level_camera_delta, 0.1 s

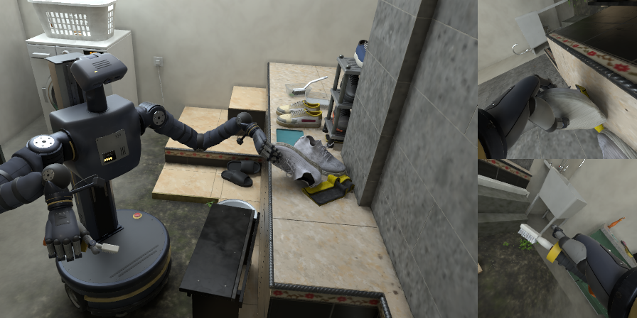R -382 732 645, 6 98 -20, 41 -21 -89, 0, tips 65 96 78, 21 42 88, 5 38 83, -11 38 76, -29 41 67. L 214 773 1295, 92 35 -18, 22 -9 97, 57, tips 16 -10 124, 21 -82 125, 4 -81 125, -13 -75 122, -27 -87 110. Base. Camera 1564, 3 53 85, 100 -6 0

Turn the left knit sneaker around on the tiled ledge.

R500499500t499499502i500499494m500500493r500499496l500500498 L487522501499501486485t501463491i499522496m501512497r500501500l500499500 B500500500
